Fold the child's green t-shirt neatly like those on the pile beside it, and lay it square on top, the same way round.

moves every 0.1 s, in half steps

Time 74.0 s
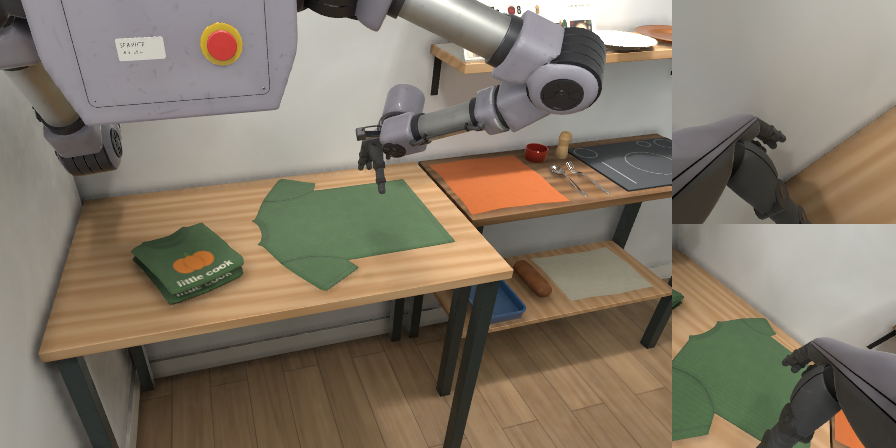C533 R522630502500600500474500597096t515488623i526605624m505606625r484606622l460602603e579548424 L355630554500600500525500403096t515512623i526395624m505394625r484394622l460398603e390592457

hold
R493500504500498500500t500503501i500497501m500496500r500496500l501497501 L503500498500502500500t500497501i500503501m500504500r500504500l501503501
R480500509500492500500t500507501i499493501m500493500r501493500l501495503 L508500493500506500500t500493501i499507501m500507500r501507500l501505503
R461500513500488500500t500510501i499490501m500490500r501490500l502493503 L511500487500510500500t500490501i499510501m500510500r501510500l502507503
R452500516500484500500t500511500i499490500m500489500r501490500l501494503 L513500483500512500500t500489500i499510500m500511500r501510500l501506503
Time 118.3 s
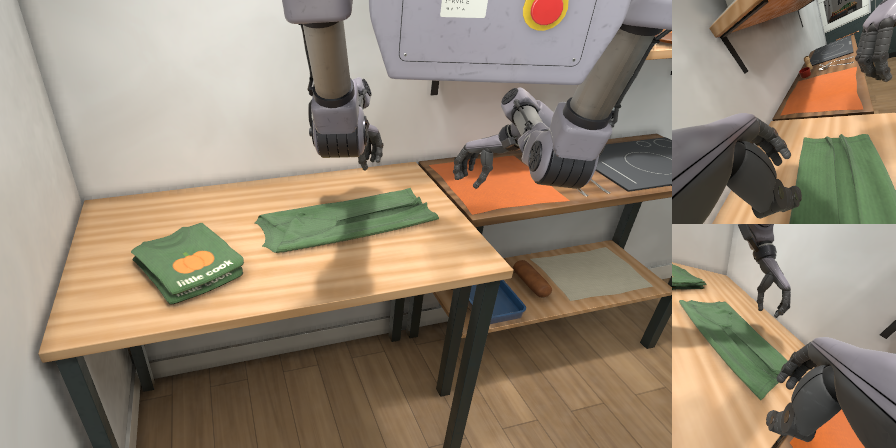C533 R586649537481598494431491572038t515521624i523573626m505573626r487573622l466574610e597592445 L525649561516599495440505420037t515479624i523427625m505427625r487427621l466426609e502588466

R472472516500460500500 L530472515501518502500
R471472517502462499500 L529472514499518503500
R472472516502462499500 L528472516499516503500
R472472516502460499500 L528472516501516502500
R475474517500462500500 L530474515501516502500
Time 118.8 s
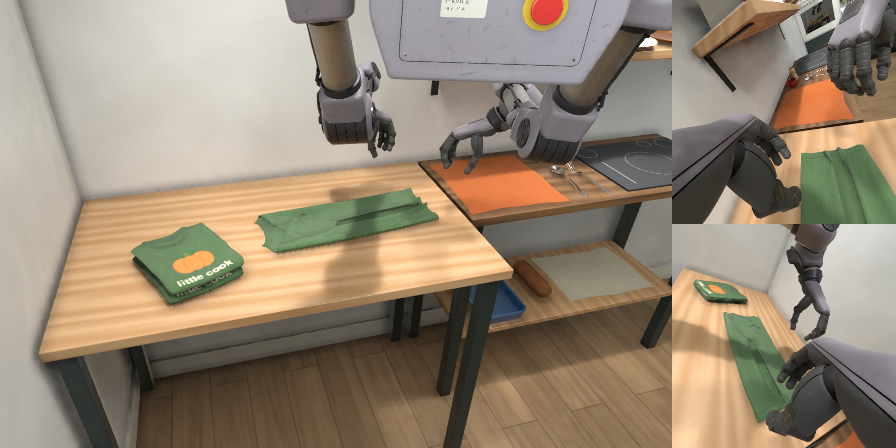C533 R579642541485598489410491543038t515521624i523573626m505573626r487573622l466574610e595587459 L533641565513599493429505430037t515479624i523427625m505427625r487427621l466426609e506584473

R472474516500464500500 L529474514501516502500
R474476515502466499500 L526474513499516503500
R476476514502466499500 L524476514499516503500
R477476513502466499500 L526476513501514502500
R477476513500470500500 L523478512501512502500
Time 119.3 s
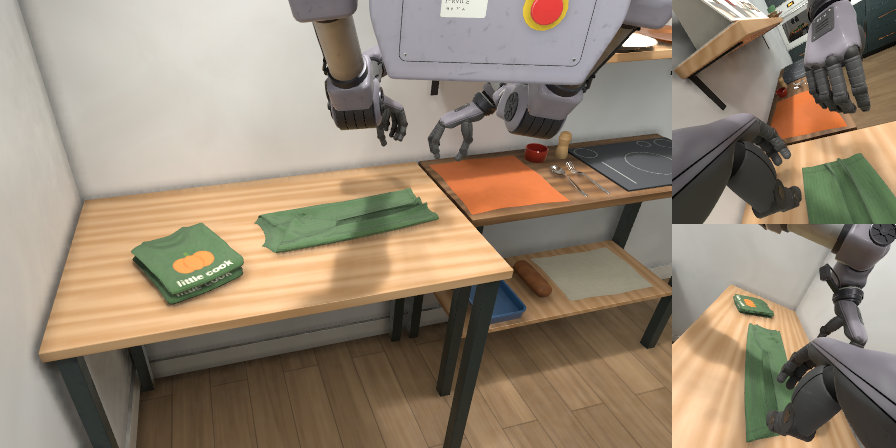C533 R572635544489599487401491513038t515521624i523573626m505573626r487573622l466574610e592580472 L539635569510599492420503440037t515479624i523427625m505427625r487427621l466426609e510580480

R478480510500472500500 L519480510501512502500
R481482511502474499500 L518482511501512502500
R483484510502476499500 L519484510501510502500
R486486508500478500500 L517486509501510502500
R488486507500482500500 L514486508500508500500
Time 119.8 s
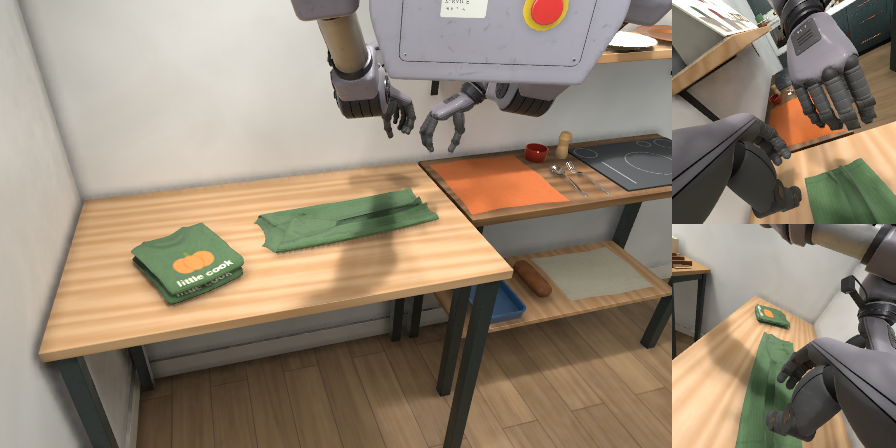C533 R568631547492599485401491492038t515521624i523573626m505573626r487573622l466574610e589573481 L544631571507599492414502449037t515479624i523427625m505427625r487427621l466426609e513576485

R488488507500486500500 L510488506498506501500
R493494504500492500500
R498498501
hold
L500500500
R500502500
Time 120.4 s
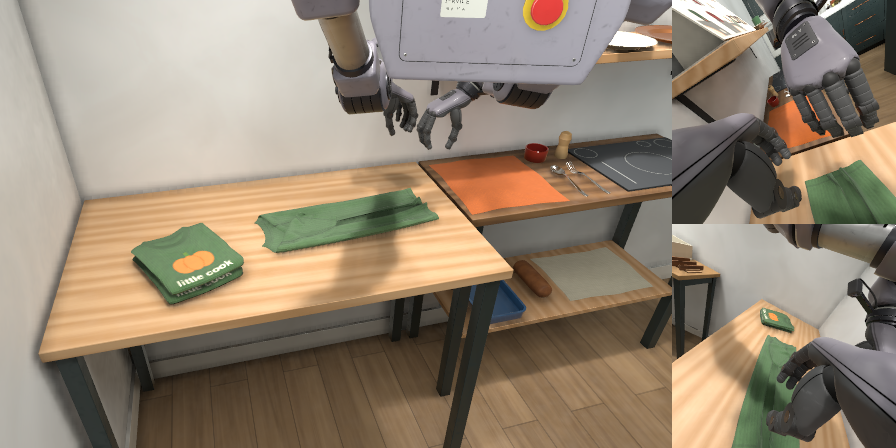C533 R567630547493599485401491487038t515521624i523573626m505573626r487573622l466574610e588570484 L545630571507599491413502450037t515479624i523427625m505427625r487427621l466426609e514574487

R500508500e499508498 L500506500e500508500
R500518500e499520498 L500518500e500518500
R500530500e499534498 L500532500e500532500
R500542500e500542500 L500544500e500542500
R500554500e501546502 L500554500e500546500
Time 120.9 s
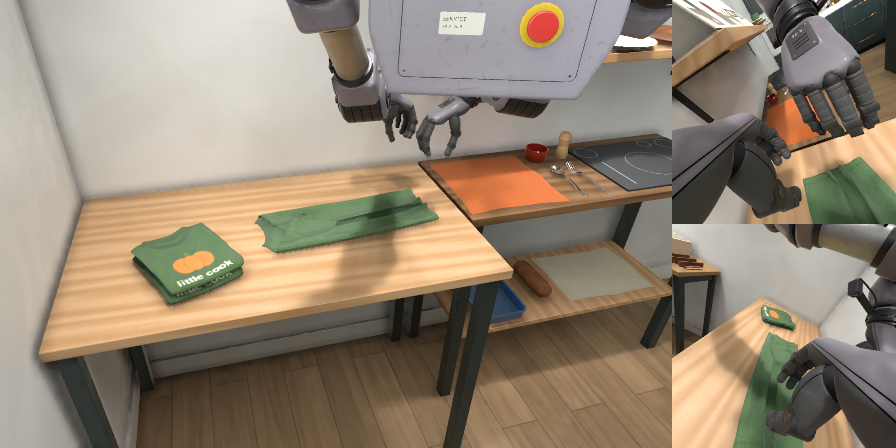C533 R567636547493599485401491487038t515521624i523573626m505573626r487573622l466574610e588576484 L545636571507599491413502450037t515479624i523427625m505427625r487427621l466426609e514580487

R500556500e501544502 L500554500e498546501
R500554500e501546502 L500552500e500546500
R500546500e500546500 L500546500e500546500
R502544499e499546498 L500546500e499546498
R500544500e499546498 L500544500e500546500
